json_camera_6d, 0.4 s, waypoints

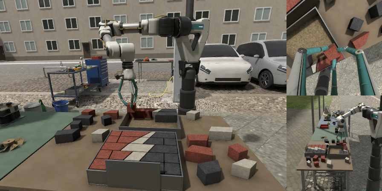R -77 50 881, 2 96 28, -39 -25 89, 39, tips 0 -30 199, 14 8 199, -27 16 199. Base. Camera 404, -2 -96 -28
{"arm": {"position": [-0.077, 0.050, 0.881], "rotation": [-0.923, 0.129, -0.364, -0.385, -0.253, 0.887], "gripper": 0.039, "thumb": [0.000, -0.030, 0.199], "index": [0.014, 0.008, 0.199], "middle": [-0.027, 0.016, 0.199]}, "base": [0.000, 0.000, 0.000]}

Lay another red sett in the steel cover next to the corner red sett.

{"arm": {"position": [-0.076, 0.073, 0.889], "rotation": [-0.922, 0.129, -0.364, -0.385, -0.253, 0.887], "gripper": 0.024, "thumb": [0.000, -0.016, 0.195], "index": [-0.001, -0.002, 0.193], "middle": [-0.008, 0.003, 0.193]}, "base": [0.000, 0.000, 0.000]}
